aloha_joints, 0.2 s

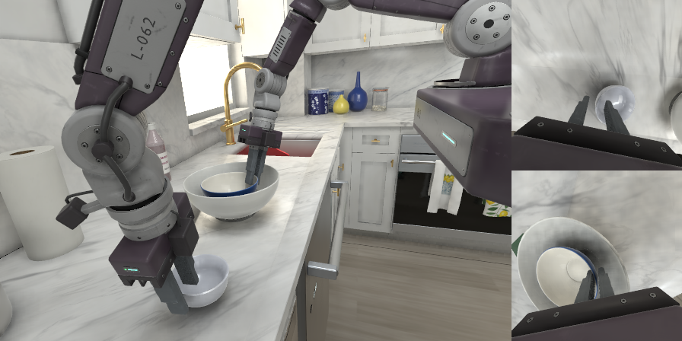R joints 5 59 88 35 28 -1, 534 -154 74, 17 26 -95, -55 -78 -31, 11. L joints 15 63 84 25 37 -25, 496 236 54, 4 -25 -97, 17 -95 25, 34. Torso joints 846. Camera 266 491 347, 35 -88 -33, -94 -34 -8
[0.264, 1.096, 1.459, 0.429, 0.653, -0.437, 0.31, 0.082, 1.032, 1.535, 0.618, 0.495, -0.009, 0.10, 0.846]

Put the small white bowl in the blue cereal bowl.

[0.257, 1.118, 1.460, 0.445, 0.626, -0.451, 0.31, 0.086, 1.059, 1.538, 0.670, 0.471, -0.067, 0.00, 0.846]
